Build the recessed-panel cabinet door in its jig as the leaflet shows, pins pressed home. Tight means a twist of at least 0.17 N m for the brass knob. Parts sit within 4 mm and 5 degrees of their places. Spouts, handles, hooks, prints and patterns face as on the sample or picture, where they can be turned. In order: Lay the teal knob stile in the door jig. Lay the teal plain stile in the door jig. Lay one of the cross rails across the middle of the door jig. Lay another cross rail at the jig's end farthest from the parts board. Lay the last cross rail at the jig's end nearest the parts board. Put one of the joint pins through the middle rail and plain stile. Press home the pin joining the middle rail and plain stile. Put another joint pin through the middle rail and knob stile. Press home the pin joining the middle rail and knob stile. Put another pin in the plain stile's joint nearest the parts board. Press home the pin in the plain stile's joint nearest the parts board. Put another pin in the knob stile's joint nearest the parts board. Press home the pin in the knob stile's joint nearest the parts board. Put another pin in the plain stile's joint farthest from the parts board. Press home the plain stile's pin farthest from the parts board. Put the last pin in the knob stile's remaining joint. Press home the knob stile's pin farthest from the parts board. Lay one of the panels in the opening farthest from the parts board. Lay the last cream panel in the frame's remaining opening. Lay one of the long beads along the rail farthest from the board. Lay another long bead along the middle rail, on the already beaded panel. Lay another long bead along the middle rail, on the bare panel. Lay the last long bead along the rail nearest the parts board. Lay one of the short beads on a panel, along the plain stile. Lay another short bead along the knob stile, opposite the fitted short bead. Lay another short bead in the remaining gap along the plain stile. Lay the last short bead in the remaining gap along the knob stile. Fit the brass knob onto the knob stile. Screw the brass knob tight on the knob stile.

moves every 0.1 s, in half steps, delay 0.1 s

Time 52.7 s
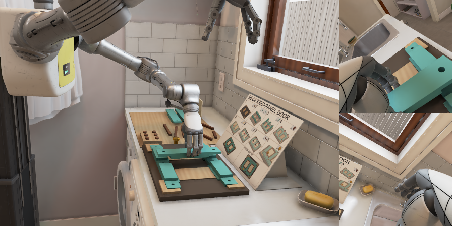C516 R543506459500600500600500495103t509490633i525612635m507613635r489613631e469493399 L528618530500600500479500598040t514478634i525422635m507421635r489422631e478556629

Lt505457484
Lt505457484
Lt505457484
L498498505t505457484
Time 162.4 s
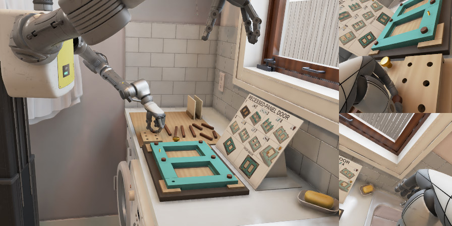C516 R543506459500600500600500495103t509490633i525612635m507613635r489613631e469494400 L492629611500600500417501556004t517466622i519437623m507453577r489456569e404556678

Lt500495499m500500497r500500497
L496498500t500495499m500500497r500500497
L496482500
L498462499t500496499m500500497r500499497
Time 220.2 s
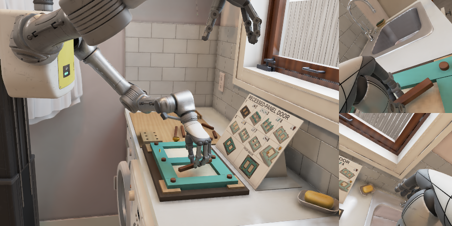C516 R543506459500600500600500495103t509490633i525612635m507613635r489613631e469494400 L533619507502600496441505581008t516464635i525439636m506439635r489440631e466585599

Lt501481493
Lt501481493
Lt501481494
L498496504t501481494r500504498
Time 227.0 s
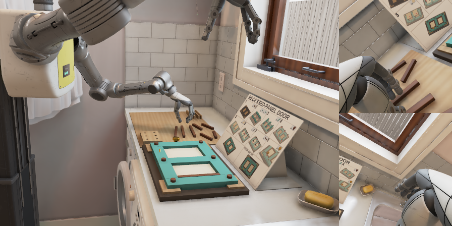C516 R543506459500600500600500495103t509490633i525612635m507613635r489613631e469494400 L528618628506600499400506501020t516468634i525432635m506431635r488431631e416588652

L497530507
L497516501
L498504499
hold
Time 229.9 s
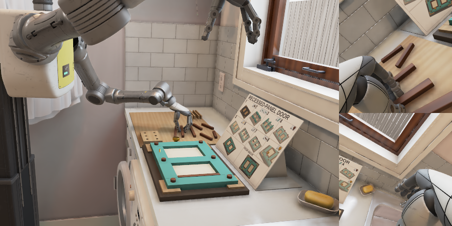C516 R543506459500600500600500495103t509490633i525612635m507613635r489613631e469494400 L527631631505600500400505498011t516465635i525438636m506438636r488438631e414592648

Lt501487496i498505497m500501498r500501499
Lt502480493i498507496m500502497r500502499
Lt502479493i498508497m500503498r501503499
Lt502481494i498510497m500504499r501502499
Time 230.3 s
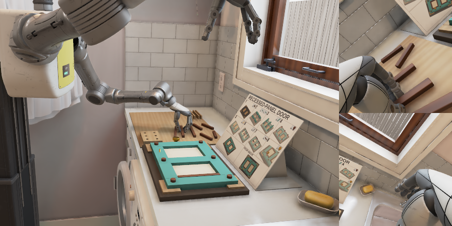C516 R543506459500600500600500495103t509490633i525612635m507613635r489613631e469494400 L527631631505600500400505498009t516464634i525439635m506439635r488439631e414592648

Lt502482494i498511496r500503499
Lt502482494m500505498
Lt502482494
Lt502482494
L497492501t502482494
L497474501t502482494
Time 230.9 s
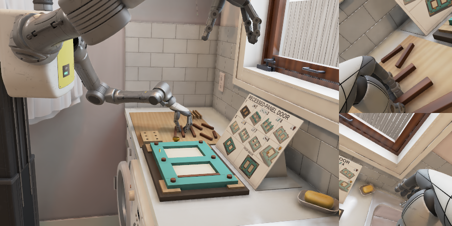C516 R543506459500600500600500495103t509490633i525612635m507613635r489613631e469494400 L527631631505600500400505498008t516464634i524439636m507439635r488440632e414592648

L499450487t501482494
L499432458t501482494m499504498
L500432432t501482494
L501446415t501482494
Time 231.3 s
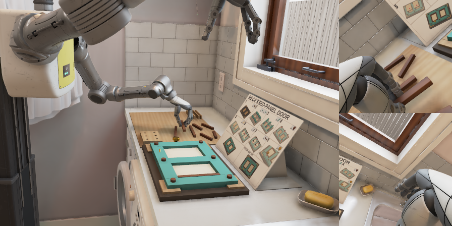C516 R543506460500600500600500495103t509490633i525612635m507613635r489613631e469494400 L528620625505600500400505497008t516464634i524439636m506439635r488440632e416591649

L504466403500502500500t501482494
L505484397500504500500t501482494
L503494396500510500500t501482494
L501498395498516499500t501482494
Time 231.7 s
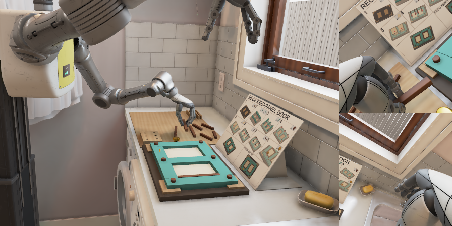C516 R543506459500600500600500495103t509490633i525612635m507613635r489613631e469494400 L529614603505600500400505500008t516464634i524439636m506439635r488440631e424594641

L501498395498522499500t501482494
L503498396500528500500t501482494
L502500398500532500500t501482494
L502500398497534501500t501482494
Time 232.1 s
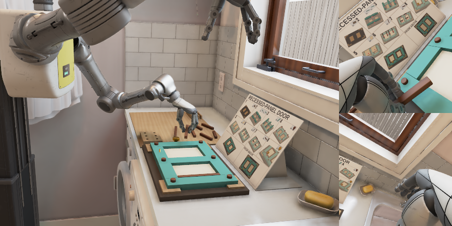C516 R543506459500600500600500495103t509490633i525612635m507613635r489613631e469494400 L530614580505600500402505518008t516464634i524439636m506439635r488440631e432596631

L502498398497534501500t501482494r501503499
L502498398498534499500t501482494
L502498398498534499500t500482494m500503499
L502498398500534500500t500482494
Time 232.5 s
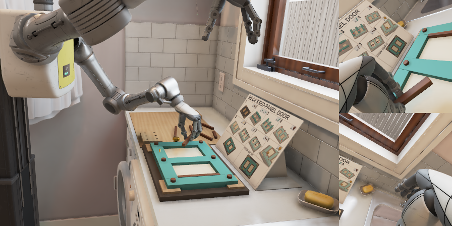C516 R543506459500600500600500495103t509490633i525612635m507613635r489613631e469494400 L531615557505600498409505542008t516464634i524439636m506439635r489440631e441596624

L502498398500534500500t500482494
L502496398498534499500t500482494
L504496399498534499500t500482494
L503498401498534499500t500482494
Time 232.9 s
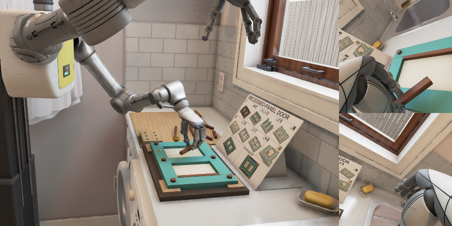C516 R543506459500600500600500495103t509490633i525612635m507613635r489613631e469494400 L532614534504600498423505564008t516464634i524439636m506439635r489440632e452593614

L502500409497530501500t500482494
L501504424497526501500t500482494i499510496r500504498
L501512448498518499500t500482494
L499520478498508499500t500482494
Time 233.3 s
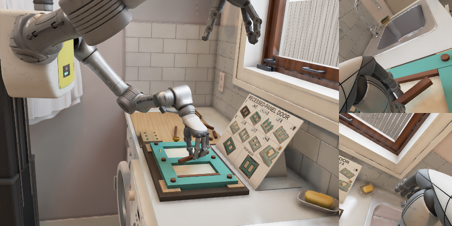C516 R543506459500600500600500495103t509490633i525612635m507613635r489613631e469494400 L532616515503600497439504579008t516464634i525439636m506439635r489440631e462588603

L497518497t500482494r500503499
L497508503t500482494
Lt500482494
Lt500482494
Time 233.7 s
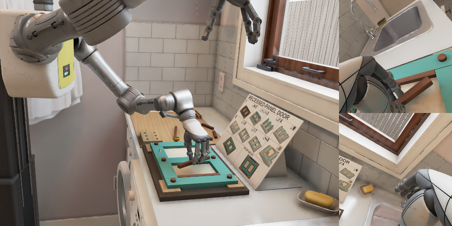C516 R543506459500600500600500495103t509490633i525612635m507613635r489613631e469494400 L532619513503600496441505580008t516464634i525439635m506439635r489440631e462588601

Lt500482494
Lt500483494
Lt500483494
Lt500483494
Lt500482494
L497498503t500482495
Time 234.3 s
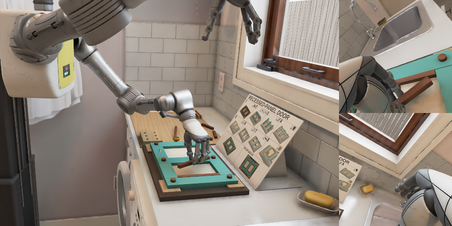C516 R543506459500600500600500495103t509490633i525612635m507613635r489613631e469494400 L532619513503600496440505580008t516464634i525439635m506439635r489440631e462589601

Lt500482495
Lt500482494r500504498
L499500502t500482494
L499512502502504501500t500482494
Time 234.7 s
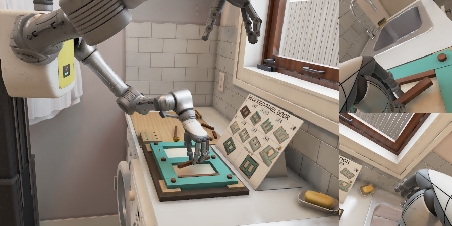C516 R543506459500600500600500495103t509490633i525612635m507613635r489613631e469494400 L532619513503600496440505580008t516464635i525439635m506439635r489440631e462589602

L498524499504508502500t500482494r500503499
L497524501502514501500t500482494
L497518507500520500500t500482494
L496510514500528500500t500482494
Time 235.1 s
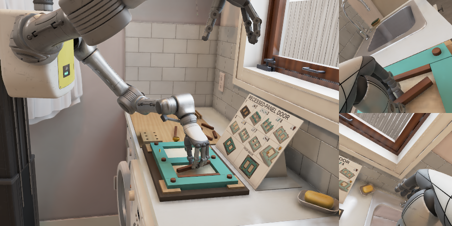C516 R543506459500600500600500495103t509490633i525612635m507613635r489613631e469494400 L532624513502600498447503585008t516464635i525439635m506439635r489440631e463588602

L496502514500534500500t500482494
L495498515500536500500t500482494
L493498515500534500500t500482494
L495498511499528502500t500482494
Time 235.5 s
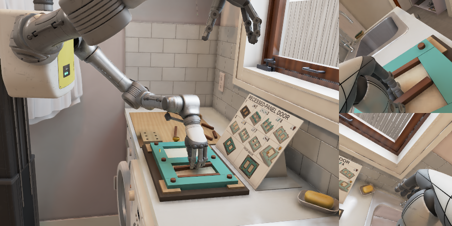C516 R543506459500600500600500495103t509490633i525612635m507613635r489613631e469494400 L532625516502600498470503595008t516464635i525439636m506439635r489440631e467583606

L497498507499522502500t500482494
L498498505500512500500t500482494
Lt500482494r500504498
Lt500482494
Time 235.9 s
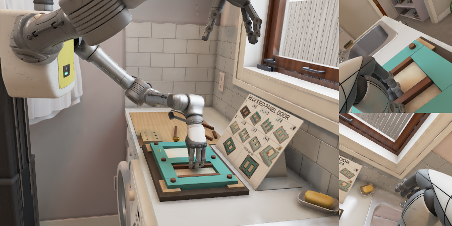C516 R543506459500600500600500495103t509490633i525612635m507613635r489613631e469494400 L532625517501600498483502599008t516464635i525439636m506439635r489440631e470579608

Lt500482494
Lt500487496i499507498m500503499r500502499
L497498501508500501500t500495499i500502499m500501500r500501500
L500496500520498505500t500501500i500499500m500499500r500499500
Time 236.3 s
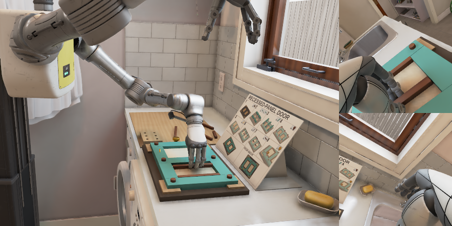C516 R543506459500600500600500495103t509490633i525612635m507613635r489613631e469494400 L531625517501600498483502599009t516464635i525439636m506439635r489440631e470579608

L501496498526496505500
L501496498531496505500t500501500i500499500m500499500r500499500
L498494499532496506500i500499500m500499500r500499500
L498494504531496505500t500502500i500497500m500497500r500497500
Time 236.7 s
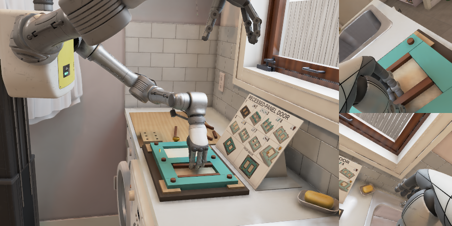C516 R543506459500600500600500495103t509490633i525612635m507613635r489613631e469494400 L532625517496598519481481596012t516466635i525437636m506437636r489438631e476574602

L498496510523498504500t499504499i500494500m500494500r500493500
L497496516514498502500t500503500
L494496519t500501500
L492498523t500499500i499499500
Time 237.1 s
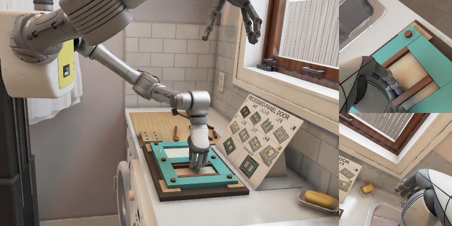C516 R543506459500600500600500495103t509490633i525612635m507613635r489613631e469494400 L532624520493594533480466592021t515469635i525431636m506432636r489432631e480569597

L492498523
L494498519
L495498511t500499500
L498498505
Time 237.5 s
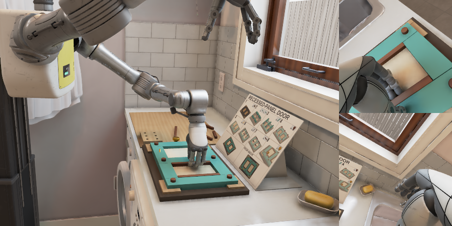C516 R543506459500600500600500495103t509490633i525612635m507613635r489613631e469494400 L531624524493594533480466592021t515468634i525431636m506431636r489431631e479570600

hold
Li500501500
Lm500501499
Li501502499
L498498499m501502499
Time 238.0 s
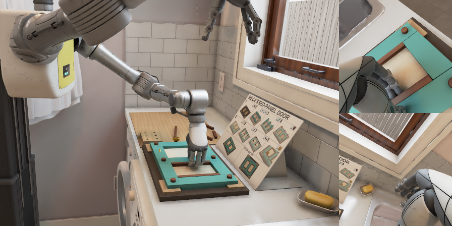C516 R543506459500600500600500495103t509490633i525612635m507613635r489613631e469494400 L531624524493594533480466592021t516467635i525430636m506430636r489431631e479570601

L500496491
L499480487
L500458491i499500500m499500500
L497454512498494499500
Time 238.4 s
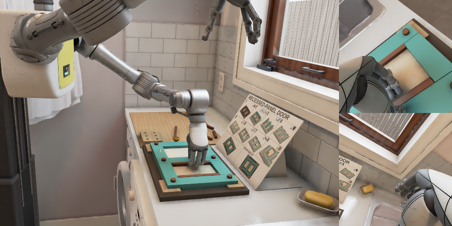C516 R543506459500600500600500495103t509490633i525612635m507613635r489613631e469494400 L531623522493594533480466592019t516467635i526432635m507432635r489431631e480569599

L492468547494484499500
L490484581492474499500
L488492600490468498500
L487498608491464496500
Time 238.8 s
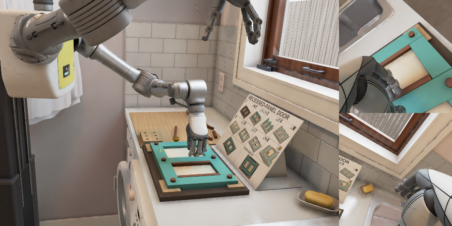C516 R543506459500600500600500495103t509490633i525612635m507613635r489613631e469494400 L530616530491595529469470590019t516467635i525432635m506432635r489431631e477570609

L485500607491464496500
L486500605491464496500
L486498605492464494500
L485498607492464494500
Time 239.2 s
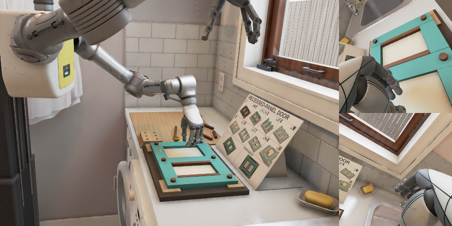C516 R543506459500600500600500495103t509490633i525612635m507613635r489613631e469494400 L527615553488598518445478581019t516467635i525432635m506432635r489431631e464575630

L485500607493464492500
L485500607493464492500
L485500607493464492500
L483500606495464491500
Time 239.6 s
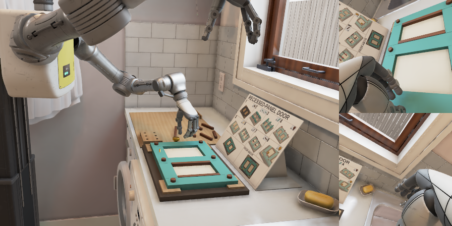C516 R543506459500600500600500495103t509490633i525612635m507613635r489613631e469494400 L525615576490599509424487563019t516467635i525432635m506432635r489431631e447578646

L484500605496464489500
L485500603496466489500
L484500605496466489500
L484500605498464490500
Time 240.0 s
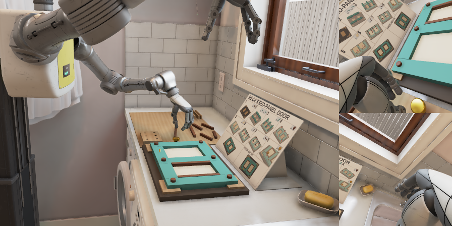C516 R543506459500600500600500495103t509490633i525612635m507613635r489613631e469494400 L522615598496600502409495541019t516467635i525432635m506432635r489431631e429579657

L484500605498464490500
L485510592498468490500
L487526573500474491500
L492536547502482495500
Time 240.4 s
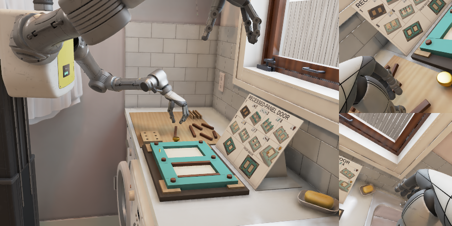C516 R543506459500600500600500495103t509490633i525612635m507613635r489613631e469494400 L519616621503600499401503516019t516467635i525432635m506432635r489431631e413579662

L496536518
L499526502
L499510497500500500500
hold
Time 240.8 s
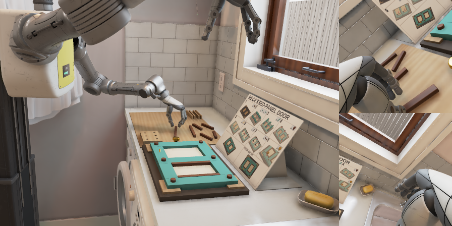C516 R543506459500600500600500495103t509490633i525612635m507613635r489613631e469494400 L518623627505600500400505508019t516467635i525432635m506432635r489431631e408582660

hold
hold
hold
hold
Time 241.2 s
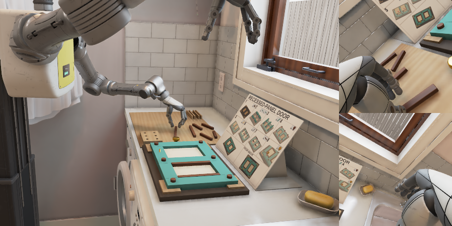C516 R543506459500600500600500495103t509490633i525612635m507613635r489613631e469494400 L518624627505600500400505508019t516467635i525432635m506432635r489431631e407582659

hold
L499498497
hold
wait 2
L497510501
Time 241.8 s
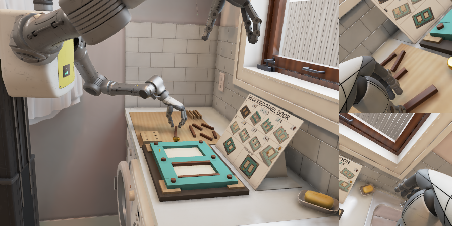C516 R543506459500600500600500495103t509490633i525612635m507613635r489613631e469494400 L518624626505600500400505508019t516467635i525432635m506432635r489431631e408583659

L496522500500498500500
L496528500
L496528498
L498524499
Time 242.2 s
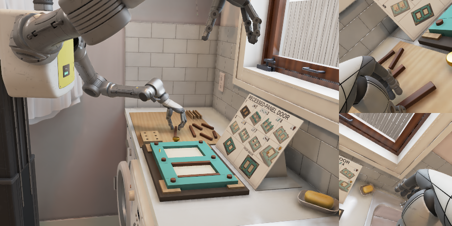C516 R543506459500600500600500495103t509490633i525612635m507613635r489613631e469494400 L518628627505600500400505507019t516467635i525432635m506432635r489431631e407584658

L497518501
hold
hold
L498502499
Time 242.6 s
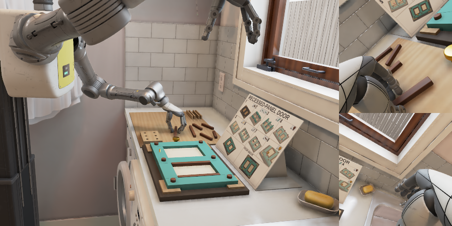C516 R543506459500600500600500495103t509490633i525612635m507613635r489613631e469494400 L518631626505600500400505507019t516467634i525432635m506432635r489431631e406586656

hold
Lt500498500m500501501r500502500
Lt501495500i500503501m500504501r500505500
Lr500505500
Lt501494500i500504500m500506500r500506500
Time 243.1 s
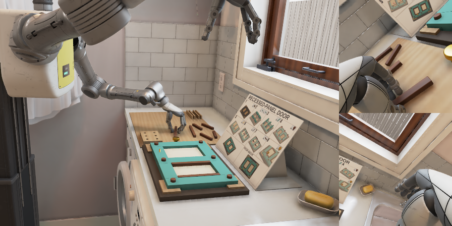C516 R543506459500600500600500495103t509490633i525612635m507613635r489613631e469494400 L518631626505600500400505507016t516466635i525433636m506434636r489434632e406586656

Lt501494500i500506500m500506500r500506500
Lt501493500i500506500m500506500r500506500
Lt500498499i500506500m500501499r500506500
Lt501490497i500503498m500503498r500502499
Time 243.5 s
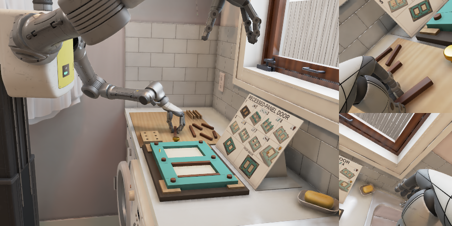C516 R543506459500600500600500495103t509490633i525612635m507613635r489613631e469494400 L518631626505600500400505507010t516465636i525438636m506439637r489440632e407586656

Lt502483494i499506497m500504497r500503499
Lt503476492i498508496m500505498r500504498
Lt503478493r500503499
Lt502479493m500505498
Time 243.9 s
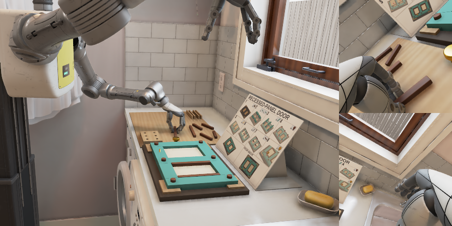C516 R543506459500600500600500495103t509490633i525612635m507613635r489613631e469494400 L518631626505600500400505507008t516463635i525438636m506439636r489441632e407586656

Lt502480493i499510496r500504499
Lt502480493
Lt502480493
L497500501t502480493
L498484499t502480493
L498462495t502480493r500505498
L500440471t502480493
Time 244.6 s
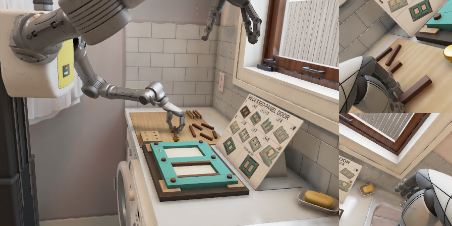C516 R543506459500600500600500495103t509490633i525612635m507613635r489613631e469494400 L518630626505600500400505507008t516463635i525438635m506439636r488441632e407585657

L502430446500502500500t502480493
L504438423500510500500t502480493
L506456408500520500500t502480493
L509476403500528500500t502480493
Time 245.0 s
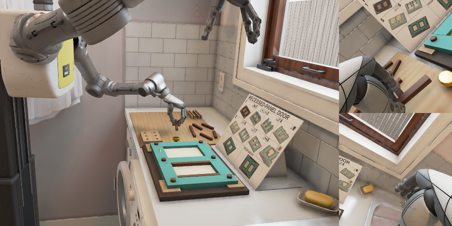C516 R543506459500600500600500495103t509490633i525612635m507613635r489613631e469494400 L519617616505600500401505510008t516463635i525438635m506439636r488441632e412584657

L509490403500534500500t502480493
L506496404500536500500t502480493
L506498404498536499500t502480493
L506498404498536499500t502480493
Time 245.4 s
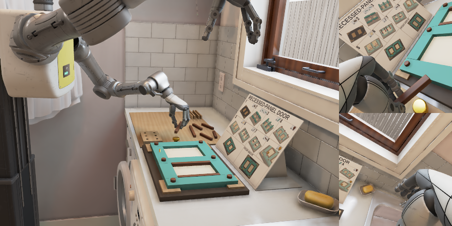C516 R543506459500600500600500495103t509490633i525612635m507613635r489613631e469494400 L521614594505600499406505534008t516463635i525438635m506439636r488441632e424585652

L506498404497536501500t502480493r501505498
L506498404497536501500t502480493
L508498405498536499500t502480493
L508498405498536499500t502480493
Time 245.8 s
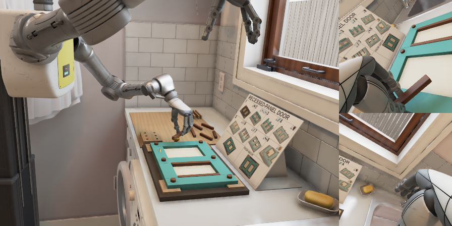C516 R543506459500600500600500495103t509490633i525612635m507613635r489613631e469494400 L523614573504600498418505558008t516463635i525438635m506439636r489441632e436585646

L507500407500534500500t502480493
L506504417500530500500t502480493
L504508434498526499500t502480493
L501516463498516499500t502480493
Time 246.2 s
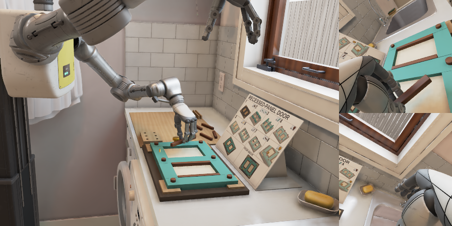C516 R543506459500600500600500495103t509490633i525612635m507613635r489613631e469494400 L525615553503600497436504576008t516463635i525438635m506439636r489441632e449583637

L499522488t502480493
L497514501t502480493
L497504503t502480493
Lt502480493
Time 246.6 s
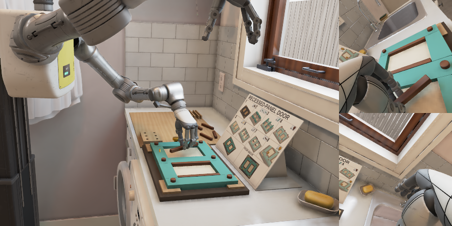C516 R543506459500600500600500495103t509490633i525612635m507613635r489613631e469494400 L525619547503600497441505581008t516463635i525438635m506439636r489441632e451584634

Lt502480493
L497500501500502500500t502480493
L500508500502510501500t502480493m500504498
L500516500502518501500t502480493
